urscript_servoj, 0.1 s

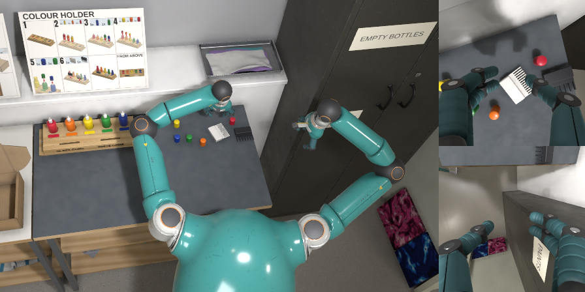R joints 140 85 -56 113 113 -108 54, 451 -220 222, 25 6 -97, 94 22 25, 53, tips 0 -36 145, 12 34 147, -12 34 147. L joints 130 54 -70 89 -94 92 -34, 623 78 92, 32 -3 -95, -13 -99 -1, 39, tips 0 29 146, 12 -28 146, -12 -27 147. Torso joints 271. Base. Camera -494 199 1526, 56 -8 -83, 3 -99 11
servoj([2.4349, 1.4777, -0.9860, 1.9720, 1.9791, -1.8884, 0.9362]) # right
rq_move(149) # right
set_thumb([0.000, -0.036, 0.145]) # right
set_index([0.012, 0.034, 0.147]) # right
set_middle([-0.012, 0.034, 0.147]) # right
servoj([2.2765, 0.9373, -1.2209, 1.5501, -1.6391, 1.6025, -0.5852]) # left
rq_move(177) # left
set_thumb([0.000, 0.029, 0.146]) # left
set_index([0.012, -0.028, 0.146]) # left
set_middle([-0.012, -0.027, 0.147]) # left
set_torso([0.271])
set_base([0.000, 0.000, 0.0000])

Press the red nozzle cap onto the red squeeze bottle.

servoj([2.4346, 1.4784, -0.9857, 1.9724, 1.9795, -1.8872, 0.9362]) # right
rq_move(147) # right
set_thumb([0.000, -0.035, 0.145]) # right
servoj([2.2857, 0.8064, -1.2285, 1.3869, -1.6255, 1.5990, -0.6814]) # left
rq_move(176) # left
